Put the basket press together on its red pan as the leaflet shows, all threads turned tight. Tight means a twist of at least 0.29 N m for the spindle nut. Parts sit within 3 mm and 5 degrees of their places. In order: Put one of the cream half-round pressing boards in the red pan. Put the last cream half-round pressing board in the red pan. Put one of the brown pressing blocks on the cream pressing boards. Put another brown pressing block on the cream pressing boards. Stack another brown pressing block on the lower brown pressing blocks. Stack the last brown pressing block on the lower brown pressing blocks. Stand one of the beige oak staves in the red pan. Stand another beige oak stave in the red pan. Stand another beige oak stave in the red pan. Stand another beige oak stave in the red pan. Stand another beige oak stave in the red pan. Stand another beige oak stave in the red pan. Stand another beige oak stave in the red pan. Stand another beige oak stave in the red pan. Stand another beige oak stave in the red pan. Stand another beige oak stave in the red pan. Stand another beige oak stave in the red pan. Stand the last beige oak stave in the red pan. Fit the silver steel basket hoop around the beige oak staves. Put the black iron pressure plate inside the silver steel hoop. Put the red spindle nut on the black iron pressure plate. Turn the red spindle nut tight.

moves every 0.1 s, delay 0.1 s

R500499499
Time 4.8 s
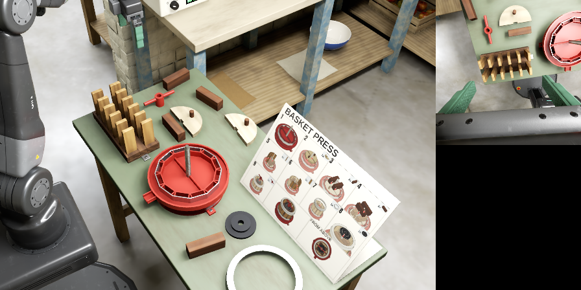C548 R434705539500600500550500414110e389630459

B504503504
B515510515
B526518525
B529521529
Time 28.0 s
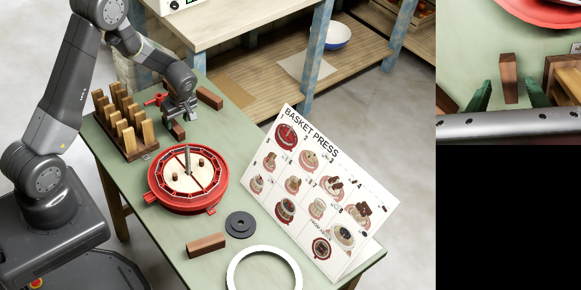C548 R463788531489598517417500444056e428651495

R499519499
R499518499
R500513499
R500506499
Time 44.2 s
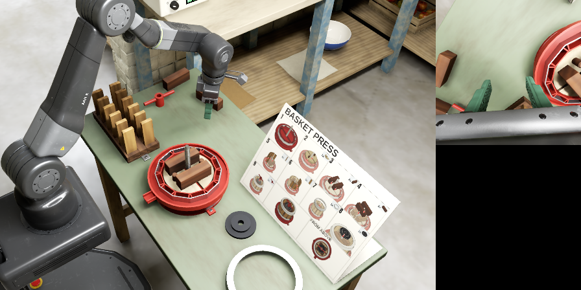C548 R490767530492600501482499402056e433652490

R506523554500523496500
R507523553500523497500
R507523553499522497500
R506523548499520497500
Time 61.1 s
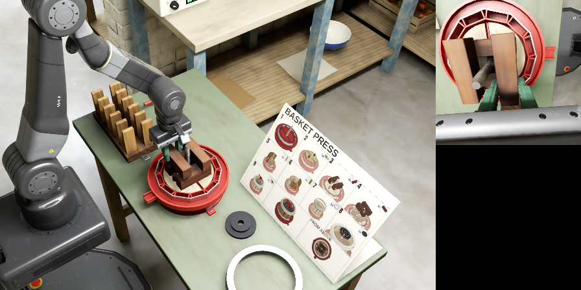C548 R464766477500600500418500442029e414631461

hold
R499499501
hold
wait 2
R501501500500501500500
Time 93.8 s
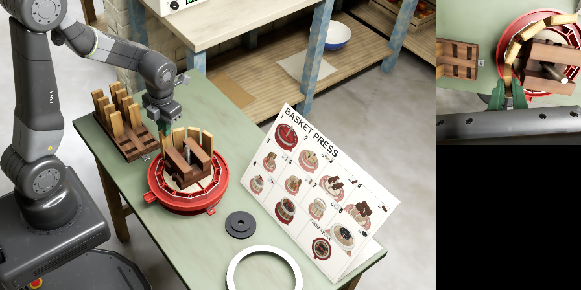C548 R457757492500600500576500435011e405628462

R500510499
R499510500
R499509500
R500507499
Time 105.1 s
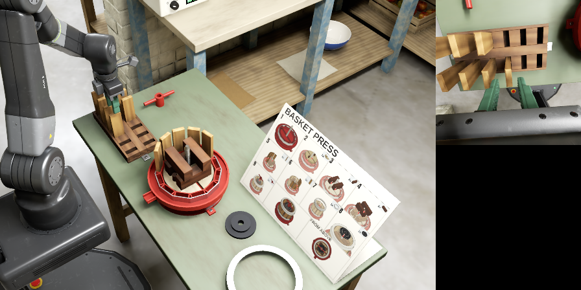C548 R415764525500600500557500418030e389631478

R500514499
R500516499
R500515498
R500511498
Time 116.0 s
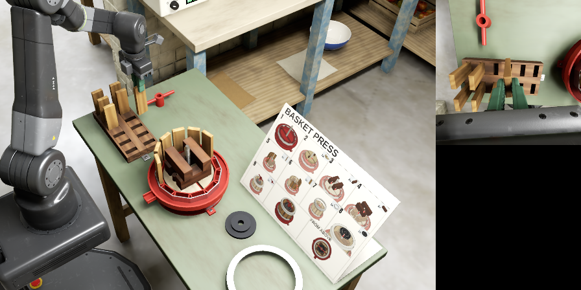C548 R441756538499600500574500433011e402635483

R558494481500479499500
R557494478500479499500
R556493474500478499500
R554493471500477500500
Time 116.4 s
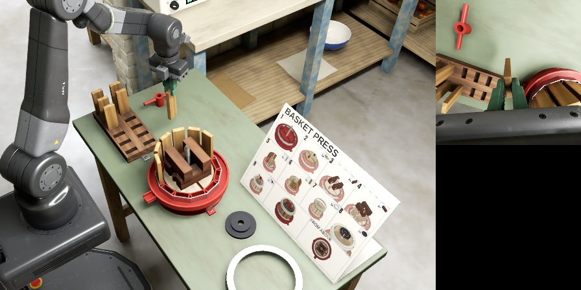C548 R466753530500600500591500459011e413637481

R552494468500477500500
R549493464500478499500
R546493460500478499500
R543493456500477499500
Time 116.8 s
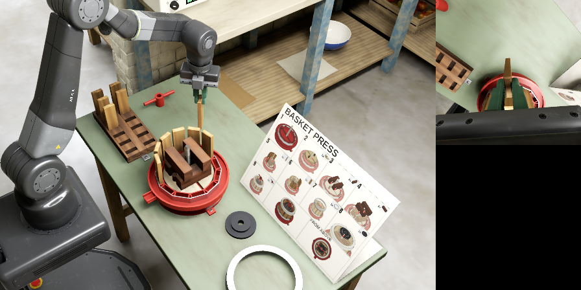C548 R488751515500600500600500492011e424639476

R539494453500477499500
R531497450500477499500
R519500450500479500500
R495505462500486500500
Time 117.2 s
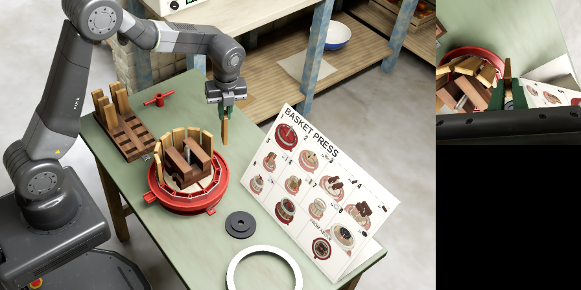C548 R504749494500600501597500526011e431640467

R475509477
R474511489499499499500
R483511495
R492507498
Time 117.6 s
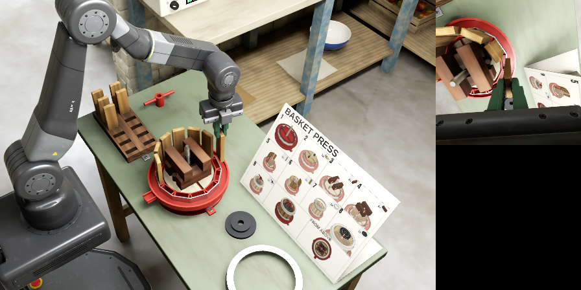C548 R497753485500600500594500534011e427637464

hold
hold
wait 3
R498499500
hold
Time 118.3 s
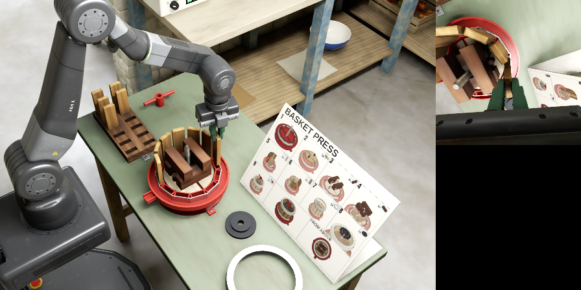C548 R496754485500600500594500534011e427637464

hold
hold
R499502500
R499505500
R498506500499499500500
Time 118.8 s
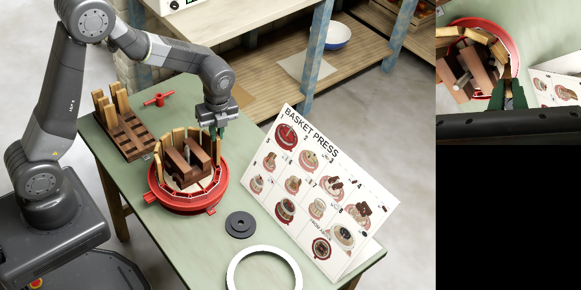C548 R495756485500600500594500534011e428637465

R499507500
R499508500
R499509499
R499510499
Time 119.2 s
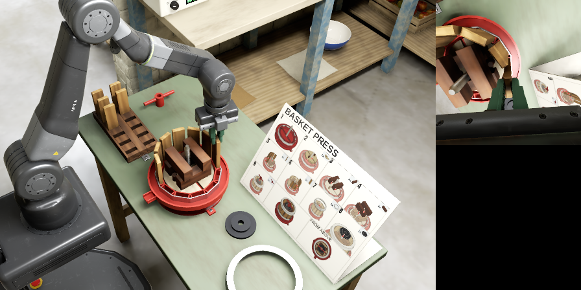C548 R495759485500600499594500535011e429638466

R499509499
R499507500
R499505500500500500511
hold
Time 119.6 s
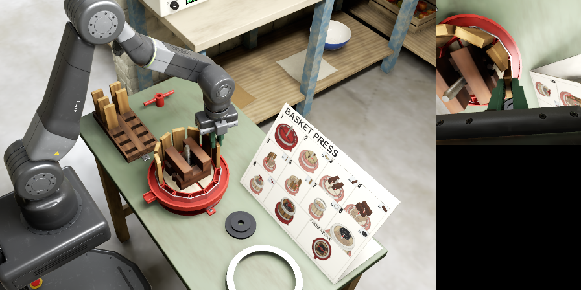C548 R495763485500600499594500535011e431640467

hold
R499500499
hold
hold
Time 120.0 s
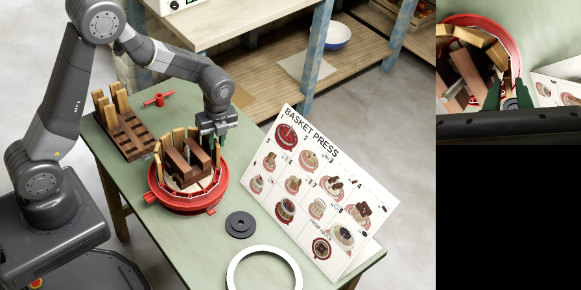C548 R495763485500600499594500535022e432640467

hold
hold
hold
hold
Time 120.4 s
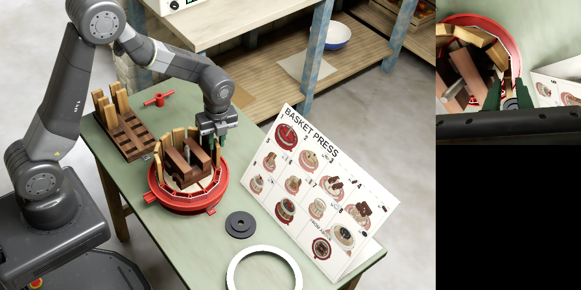C548 R495763485500600499594500535022e432640467

hold
hold
hold
hold
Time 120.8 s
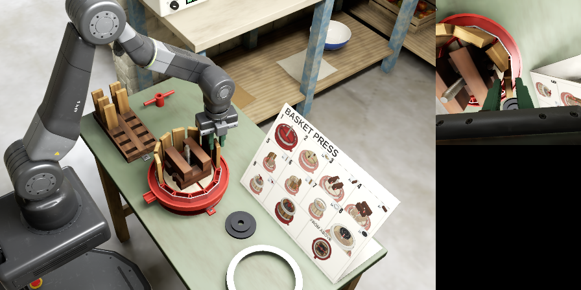C548 R495763485500600499594500535022e432640467

hold
hold
R499498500
R499490500
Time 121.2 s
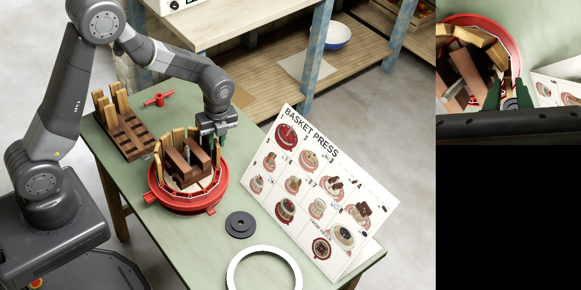C548 R495763485500600499594500535022e431640467

R496480501500502500508
R485472507500506500500
R473469514500511500500
R460476522500517500500
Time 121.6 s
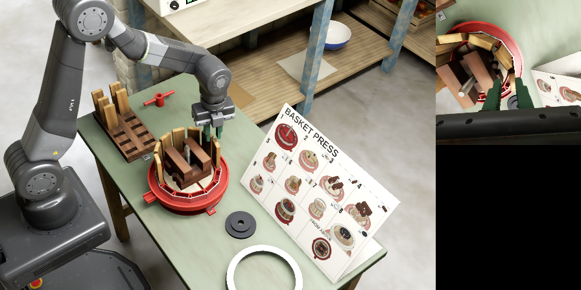C548 R489753488500600499597500526030e422635465

R451486528500521500500
R446495530501523500500
R445500530501523500500
R445502530500524500500
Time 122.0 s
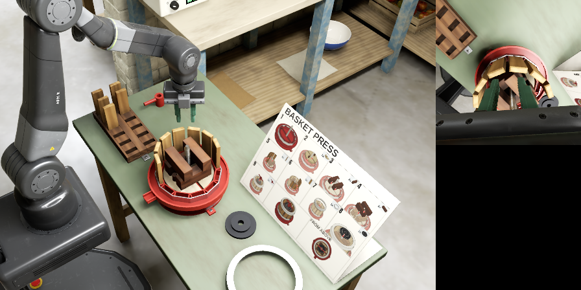C548 R467749501501600500600499493030e408630465

R445503531500524501500
R445503530501523501500
R446503530501523500500
R446503530501524500500
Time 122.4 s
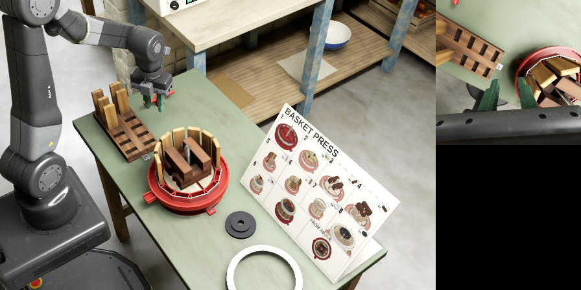C548 R444751514501600500591499459030e397628466

R445504531501524501500
R446506531501523501500
R447510530500523501500
R453517526500521501500
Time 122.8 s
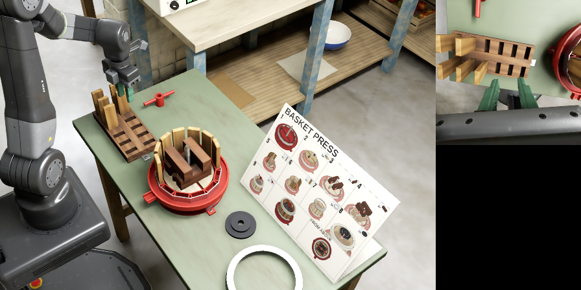C548 R420753528501600500571499430030e389628471

R461523522501517501500
R475525514501511501500
R488522506501505501500
R497513502
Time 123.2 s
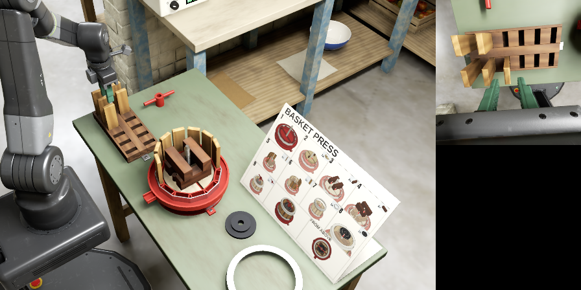C548 R409763534500600500557500418030e386632481

R500504500500500500500
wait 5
R501500499
hold
hold
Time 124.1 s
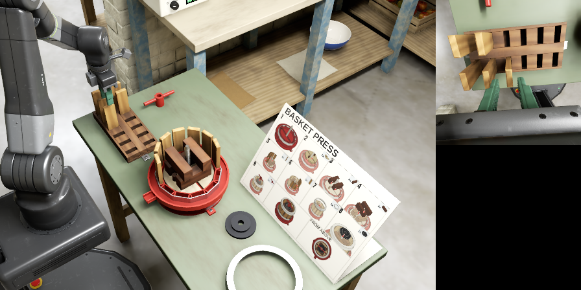C548 R409764535500600500557500418030e387633482

hold
R500503498
R500508497
R500514498
R500517499
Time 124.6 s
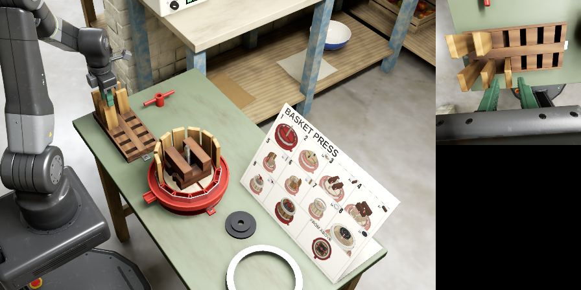C548 R409767534500600500557500418030e387634485

R500515499
R500511498
hold
R500501499
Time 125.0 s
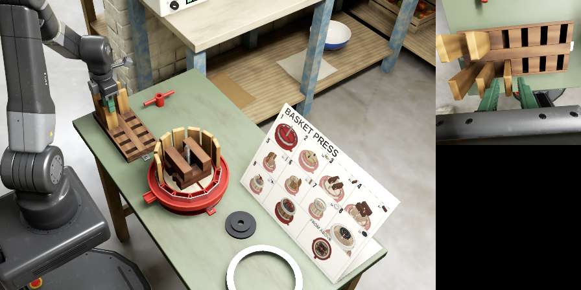C548 R409773534500600500557500418030e387636489

hold
R500500499501501500470
hold
R500499499500500500500
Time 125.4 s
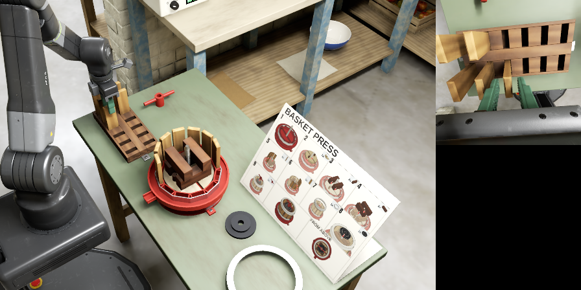C548 R408773534500600501557500418030e387636489

hold
hold
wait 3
R500492499
R500483499
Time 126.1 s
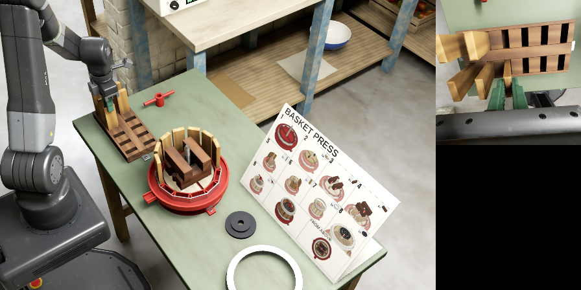C548 R408773534500600500557500418011e387636488

R500474499
R501466498
R504455496500499501500
R508448494500498501500
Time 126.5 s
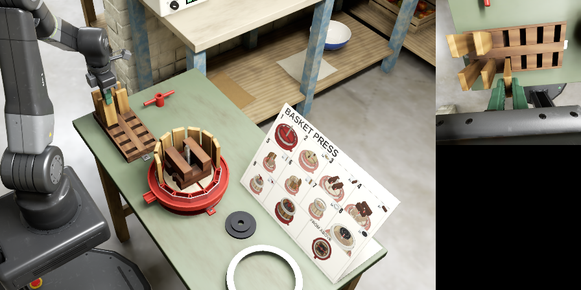C548 R409760534500600500557500418011e386630476

R517448488500496500500
R528452482500494499500
R537461475500491500500
R544471471500489500500
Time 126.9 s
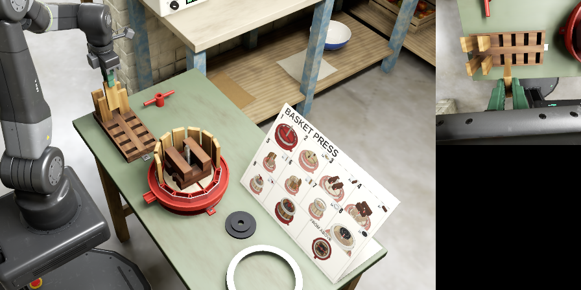C548 R418739528500600501563501422011e387625458

R548480469500489500500
R550486468499489499500
R551490467499488499500
R552491467499487499500
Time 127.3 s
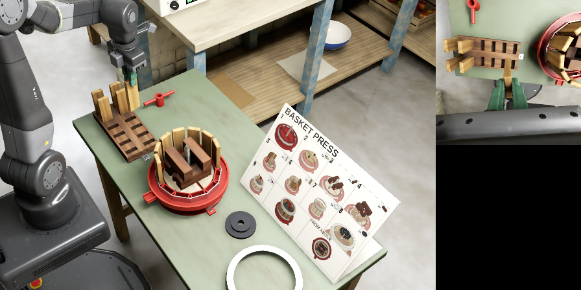C548 R439730514499600501575501434011e389624452

R552491466500488499500
R551491466500488499500
R551491467500488499500
R552491467499488499500
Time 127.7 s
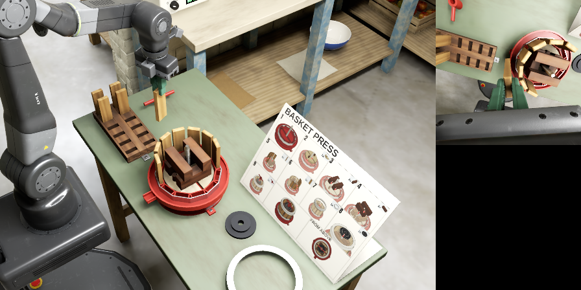C548 R461726500499600501586501449011e395625452

R552491467499488499500
R551491467499488499500
R551494467500488499500
R550500467500487500500
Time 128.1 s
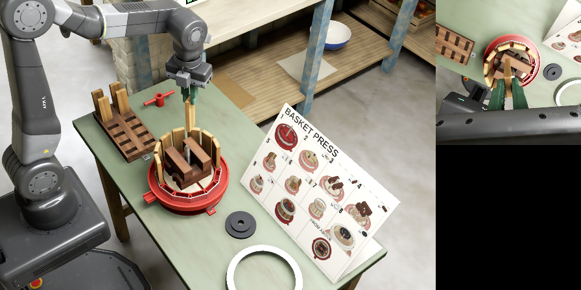C548 R483722486500600501594501465011e406627453

R545515469499488500500
R535531473499490499500
R516546484500494499500
R499554495500497499500
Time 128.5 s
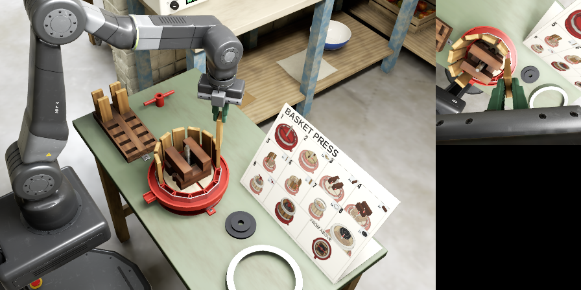C548 R500730473499600500598501481011e420632455

R491551501
R490542502
R493531501
R495520500
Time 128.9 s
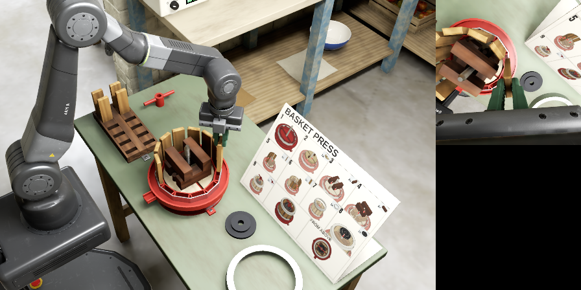C548 R498749473500600500598500483011e425635458

R497510500
hold
hold
hold
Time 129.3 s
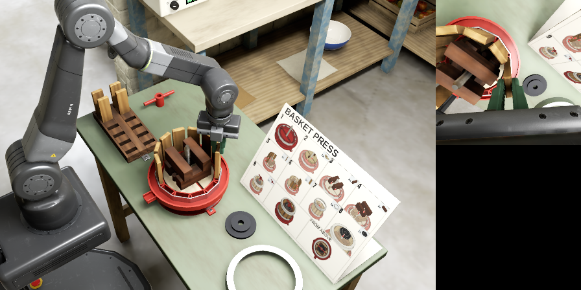C548 R497755473500600500598500483011e428636460

hold
hold
R498499500
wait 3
R499501500
R499503501
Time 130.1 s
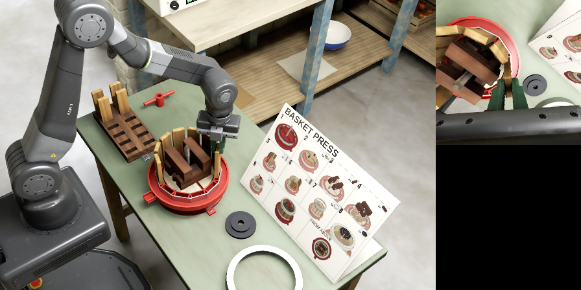C548 R496755473500600500598500483011e428636460

R499506501
R499507500
R499509499
R499509499
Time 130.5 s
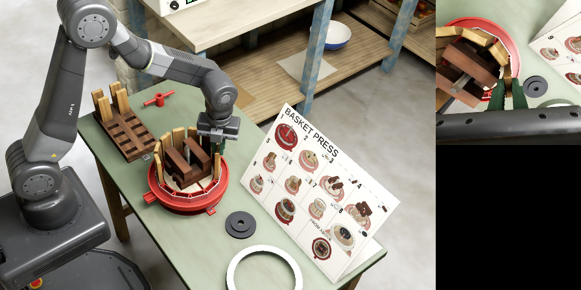C548 R496758474500600500598500483011e430637461

R499509500
R498508500
R498507500
R499505500500500500511
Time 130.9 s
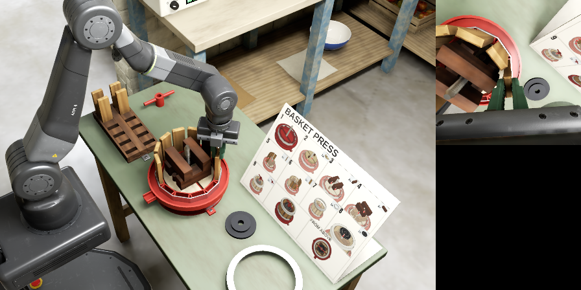C548 R496762474500600500598500483011e432638462

hold
R499500499
hold
hold
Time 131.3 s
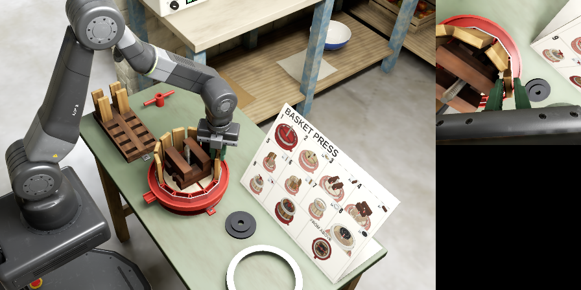C548 R496763474500600500598500483022e433639462

hold
R499490500
R497480502500501499508
R488473510500503499500
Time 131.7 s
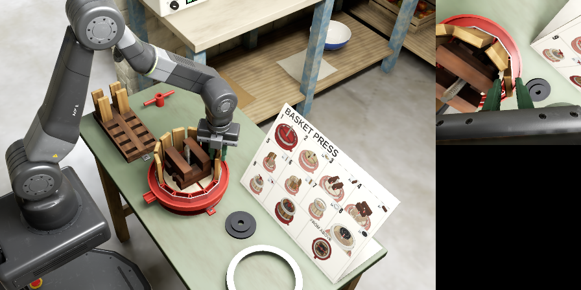C548 R496761474500600500598500482029e430637461

R478472519500505500500
R468479530500508500500
R461490538500511500500
R457499542500512501500
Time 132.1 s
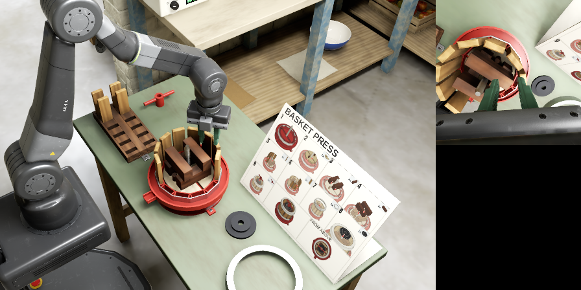C548 R486751484501600500596499473030e417632462

R456503542500512501500
R456506542501512500500
R456507541501512500500
R457507541500512500500
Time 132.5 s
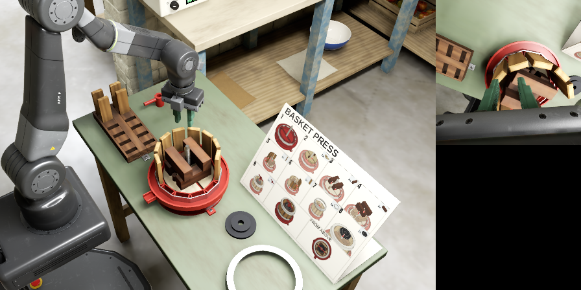C548 R467753502501600500590499456030e408631468

R457507542500512501500
R457508542501512501500
R457508541501512500500
R456507541501512500500
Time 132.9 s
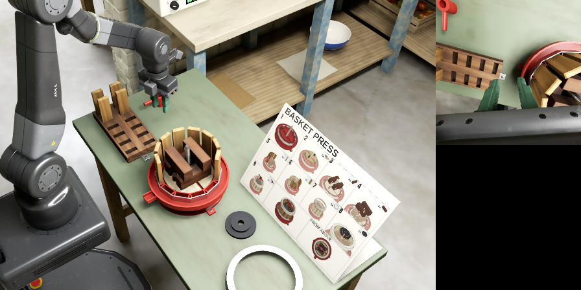C548 R449756520501600500580499440030e402632475

R457507542501512501500
R457508542500512501500
R458508541500512500500
R461509538501511500500
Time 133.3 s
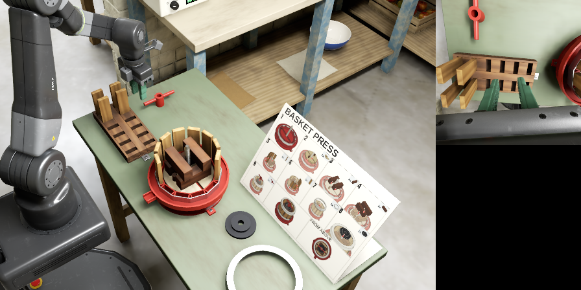C548 R430759539501600499568499427030e395635485

R466509533501510501500
R475510524501507501500
R485510515501504500500
R493505506
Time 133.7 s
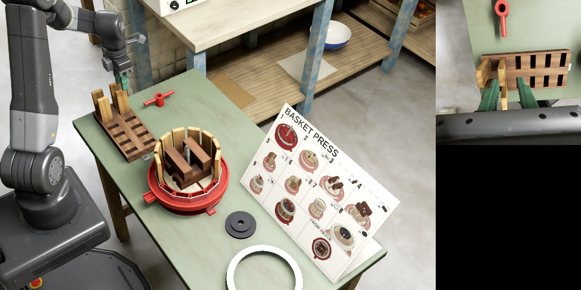C548 R417764552501600500558499419030e390639493

R498501501
R500499499500500501500
hold
hold
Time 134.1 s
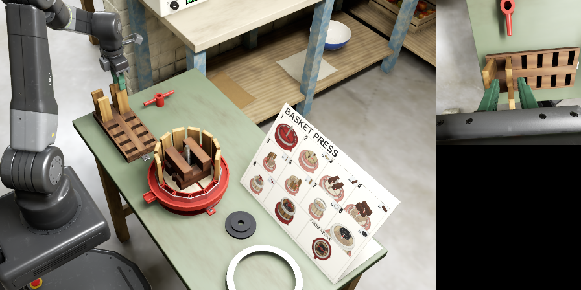C548 R416764553500600500557500418030e390639494

hold
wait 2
R501499498
hold
hold
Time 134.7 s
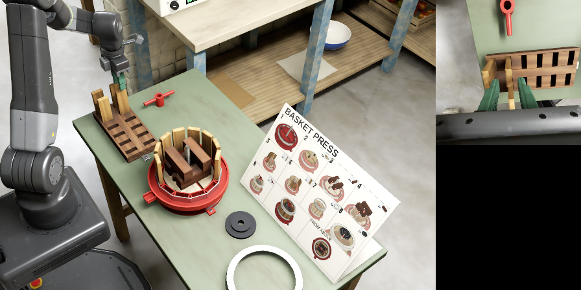C548 R416764553500600500557500418030e390639494

hold
R500504498
R500509498
R500514498
R499516498
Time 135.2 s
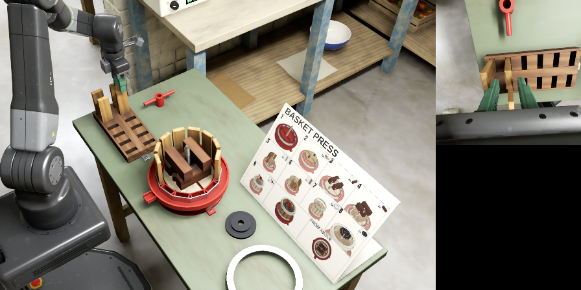C548 R416768552500600500557500418030e391640496

R500515498
R500510499
R500505499
hold
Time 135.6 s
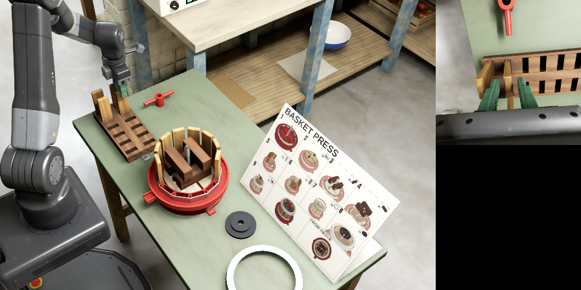C548 R416773552500600500557500418030e391642499

hold
R500499499500501500470
hold
hold
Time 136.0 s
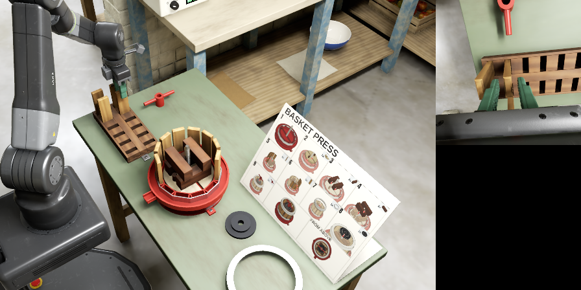C548 R416773552500600500557500418030e391643499

hold
hold
hold
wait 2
R500492499
